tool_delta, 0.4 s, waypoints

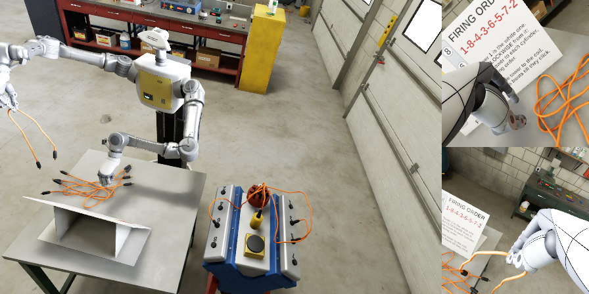R -774 727 912, 23 97 -4, -14 0 -99, 0, tips 17 43 134, 18 53 135, 7 48 67, -11 47 60. L -421 1080 854, 1 100 0, 31 0 95, 14, tips 15 -30 134, 17 -72 135, 7 -47 80, -11 -44 71. Base. Camera 1200, 10 66 74, 99 -14 0

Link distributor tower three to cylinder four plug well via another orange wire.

R500500500t505537481i507466480m500500500r500500500 L533504577500501508500t500500500i500500500m500500499r500500500 B500500500
